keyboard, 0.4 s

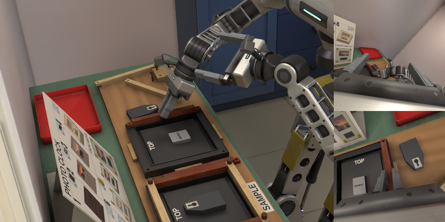R -78 895 1354, -52 82 -24, -28 10 95, 16. L 61 630 1188, -78 7 62, 55 -40 74, 110. Base. Camera 955, -4 55 83, 100 8 0

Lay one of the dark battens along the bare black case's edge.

R> d2 f3 s2 i5 j2 x16
